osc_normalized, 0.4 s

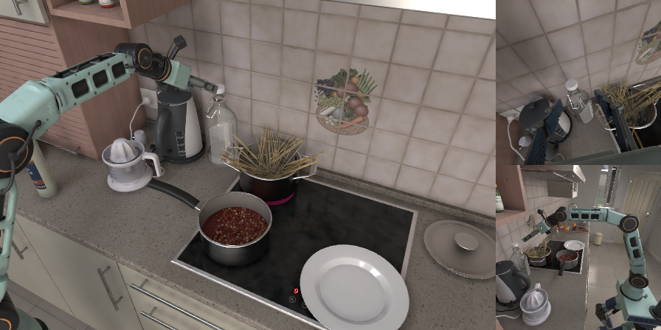R 757 -64 363, 80 -6 -60, -8 -100 1, 75. Camera -63 -641 864, 69 36 -63, 45 -89 -1

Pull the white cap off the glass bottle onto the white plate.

[0.242, 0.029, -0.025, -0.001, -0.005, 0.000, -0.08]
